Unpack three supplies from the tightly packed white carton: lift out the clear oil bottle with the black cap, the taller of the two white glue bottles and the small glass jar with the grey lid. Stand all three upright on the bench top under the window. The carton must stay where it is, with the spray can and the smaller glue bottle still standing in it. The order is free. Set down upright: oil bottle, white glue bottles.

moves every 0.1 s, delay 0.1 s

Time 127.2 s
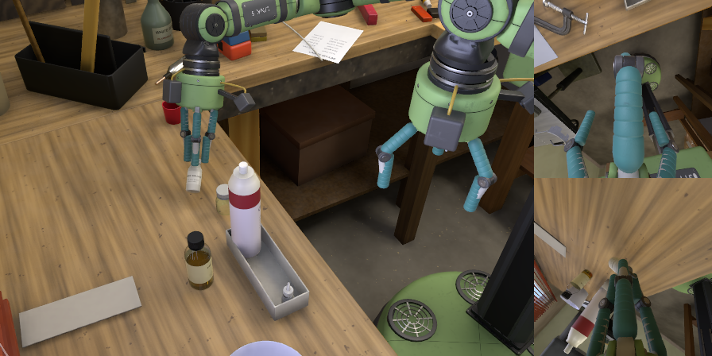C543 R468653428491591460493539592022e529604490 L549610365500600500439500580102e610564334

R500495500526494501500
R500495500525494501500
R500496501525494501500
R500496501525493502500
R500497500525493502500
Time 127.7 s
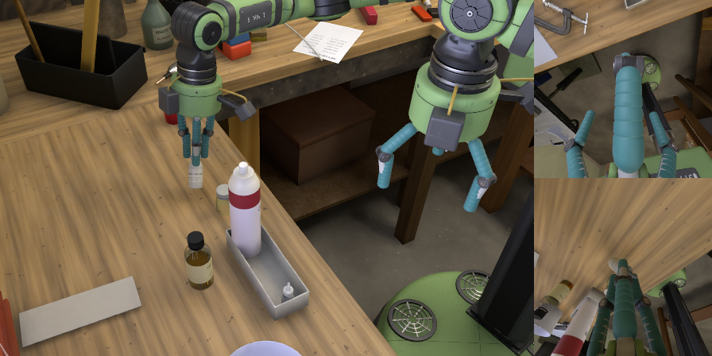C543 R468651428491599491485507599022e525600477 L549610365500600500439500580102e610564334

R500498500525493502500
R500499500524494502500
R500500500523494502500
R500501501522494502500
R500502501521495501500
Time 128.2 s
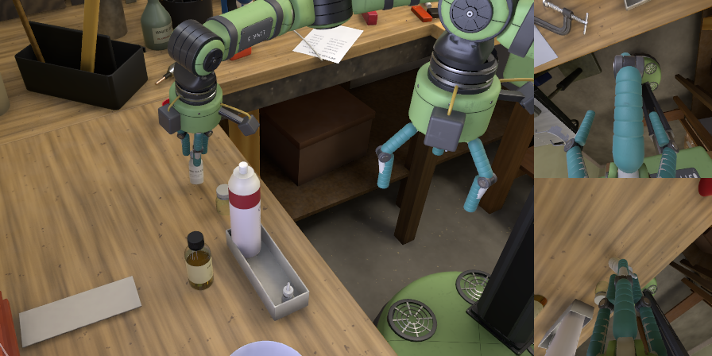C543 R468651428488597522477476594022e524597464 L549610365500600500439500580102e610564334

R500502502520495501500
R500504501518496501500
R500505502515496501500
R499504501
hold
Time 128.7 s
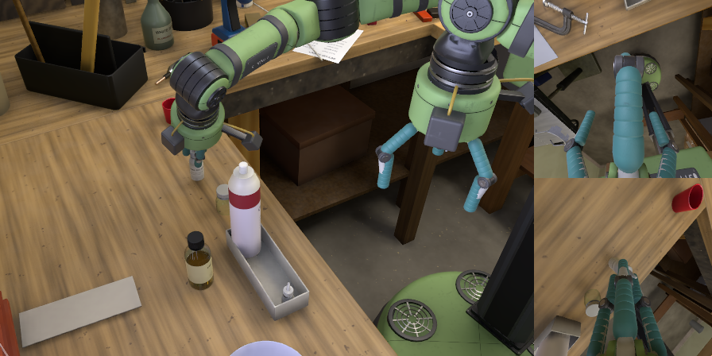C543 R468652429485589543472454584022e526597453 L549610365500600500439500580102e610564334

hold
hold
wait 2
R500503500
R500505500
R500507500
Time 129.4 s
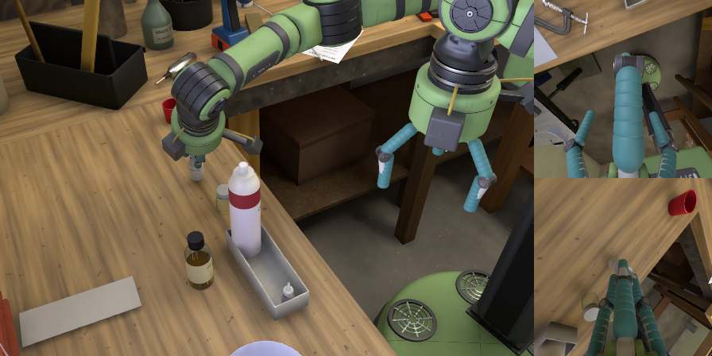C543 R467653429484588545471452583022e526598452 L549610365500600500439500580102e610564334

R500508500
R500508500
R501508500
R501507500
R500500500
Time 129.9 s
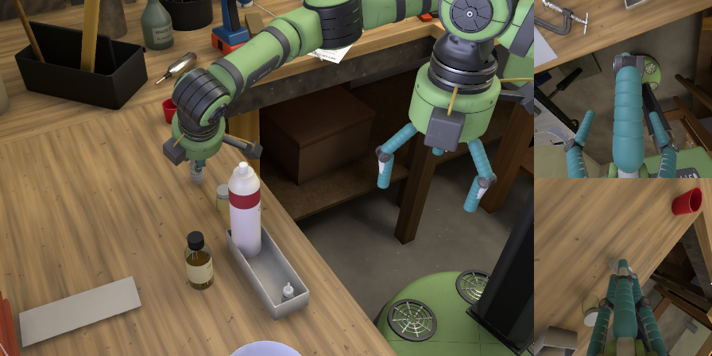C543 R467655429484588546472452583022e526598451 L549609365500600500439500580102e610564334

hold
hold
hold
hold
hold
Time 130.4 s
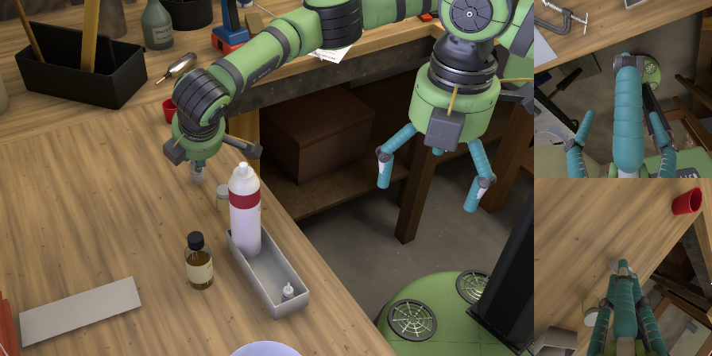C543 R467655429484588545471452583022e526598451 L549610365500600500439500580102e610564334

R500500500500500500540
hold
hold
hold
hold
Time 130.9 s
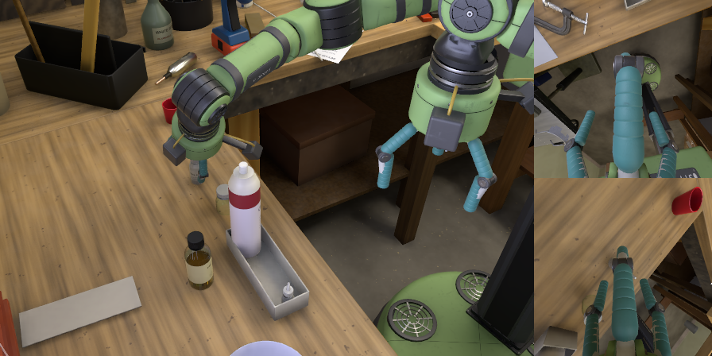C543 R467655429484588545471452583062e526598451 L549610365500600500439500580102e610564334

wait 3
R502493496
R503485493
R507472488
R510461486
R516453489
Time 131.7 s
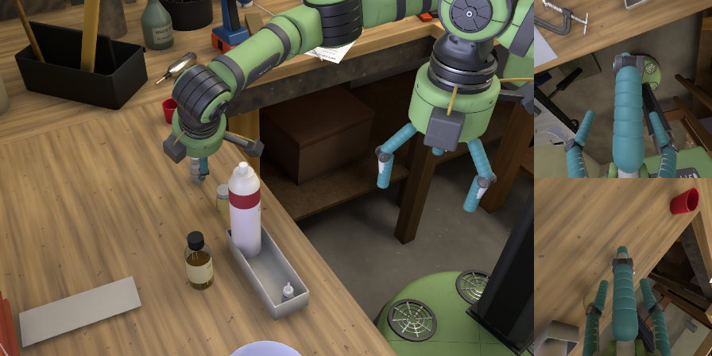C543 R468650427484588545471452583062e526596451 L549610365500600500439500580102e610564334

R520450494e494473515
R520455498501500500500e495471517
R517465501e496473515
R511478502
hold
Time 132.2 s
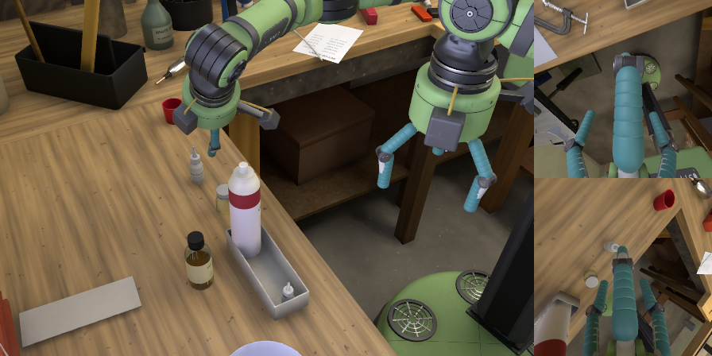C543 R475634424484587546471451583062e524586456 L549609365500600500439500580102e610564334

R502496501
hold
hold
hold
hold
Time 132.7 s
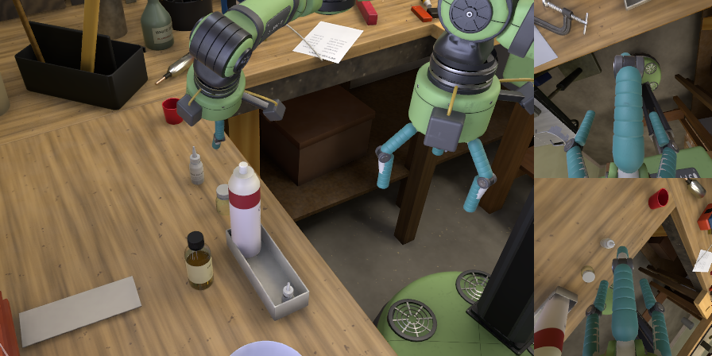C543 R476632425484587546471451583062e524585456 L549610365500600500439500580102e610564334

hold
hold
hold
hold
hold
